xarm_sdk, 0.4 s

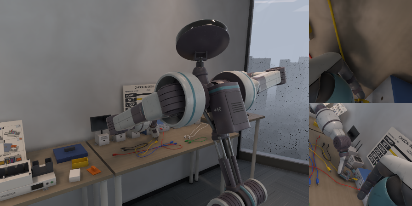R 590 -493 1087, 15 11 -98, 61 77 18, 9, tips 22 37 153, 23 79 155, 9 54 93. L 847 -232 844, 79 -58 -19, 36 20 91, 0, tips 19 -45 153, 24 -71 155, 9 -56 78. Base. Camera -573 737 1425, 81 -55 -18, -56 -83 0
right.set_servo_cartesian([589.6, -492.9, 1087.4, 169.5, 3.0, 141.2])
right.set_gripper_position(64)
right.move_thumb(21.8, 37.0, 152.7)
right.move_index(23.3, 78.8, 155.2)
right.move_middle(8.7, 54.0, 92.6)
left.set_servo_cartesian([846.8, -232.1, 844.4, 101.6, 21.6, 57.8])
left.set_gripper_position(0)
left.move_thumb(18.6, -44.7, 153.3)
left.move_index(24.4, -70.9, 155.2)
left.move_middle(8.6, -56.1, 78.1)
base.move(0.0, 0.0, 0.0)

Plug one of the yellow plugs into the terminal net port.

right.set_servo_cartesian([589.8, -493.0, 1087.2, 169.5, 3.0, 141.2])
right.set_gripper_position(65)
right.move_thumb(21.8, 37.1, 152.8)
right.move_index(23.4, 79.3, 154.8)
right.move_middle(8.7, 54.1, 92.0)
left.set_servo_cartesian([848.0, -234.5, 842.3, 101.0, 22.1, 57.6])
left.move_thumb(22.7, -57.1, 150.2)
left.move_index(26.4, -58.9, 151.2)
left.move_middle(8.6, -56.2, 78.1)
base.move(0.1, 0.0, 0.0)
